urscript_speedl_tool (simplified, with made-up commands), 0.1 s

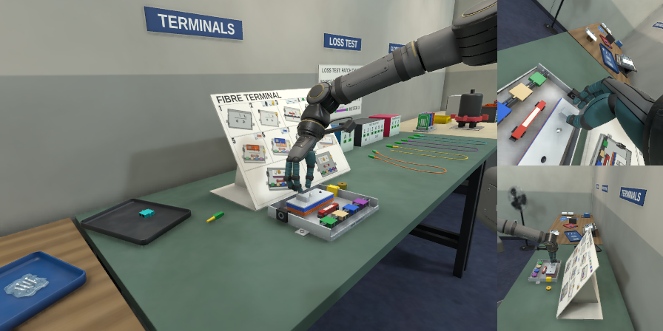R 114 224 613, 6 100 -5, -79 1 -61, 22, tips 13 22 105, 20 56 105, 6 56 105. Base. Camera 292, -1 27 96, 100 5 0

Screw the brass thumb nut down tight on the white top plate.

speedl(in_tool([0.000, 0.000, 0.000, 0.00, 0.00, 0.00]), a=5)
rq_move(187)
set_thumb([0.000, -0.015, 0.000])
set_index([0.000, 0.025, 0.005])
set_middle([-0.005, -0.015, -0.010])
set_base([0.000, 0.000, 0.00])
